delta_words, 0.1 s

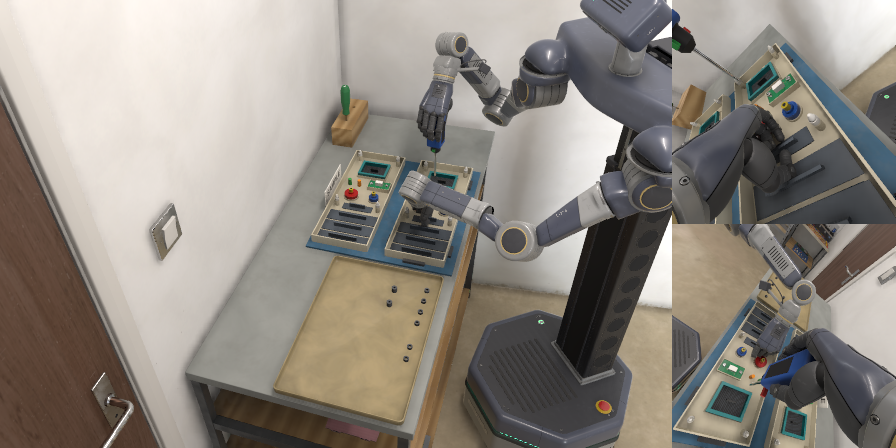R 238 1004 1502, -1 100 2, -41 1 -91, 35, tips 15 22 124, 21 72 126, 4 72 126, -12 71 122, -28 68 109. L 200 1221 1373, -1 100 0, -33 0 -94, 6, tips 18 -32 105, 18 -63 108, 7 -44 75, -10 -40 66, -21 -39 59. Base. Camera 1228, -3 66 75, 100 5 0

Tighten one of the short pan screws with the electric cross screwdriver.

R right 15 down 16 near 31 ccw 6 close 16t503552473i499468488m501483494r500491498l500500500 L down 12 near 3 tipaway 0 open 1t499501502i499500500m500500500r500500500l500500500 B500500500
